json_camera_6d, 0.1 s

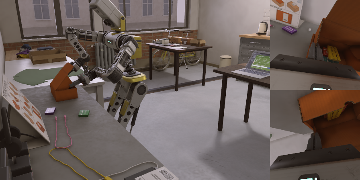R -530 -109 1787, -72 68 -14, 39 22 -90, 2. L -440 -33 1625, -83 44 -35, -51 -31 80, 2. Base. Camera 563, -2 -95 -31
{"right": {"position": [-0.530, -0.109, 1.787], "rotation": [0.580, 0.697, 0.422, 0.389, 0.219, -0.895], "gripper": 0.002}, "left": {"position": [-0.440, -0.033, 1.625], "rotation": [-0.247, -0.840, -0.483, -0.507, -0.312, 0.803], "gripper": 0.002}, "base": [0.000, 0.000, 0.000]}

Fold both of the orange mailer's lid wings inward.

{"right": {"position": [-0.529, -0.109, 1.787], "rotation": [0.572, 0.695, 0.437, 0.401, 0.228, -0.887], "gripper": 0.000}, "left": {"position": [-0.439, -0.032, 1.625], "rotation": [-0.251, -0.844, -0.473, -0.498, -0.307, 0.811], "gripper": 0.000}, "base": [0.000, 0.000, 0.000]}
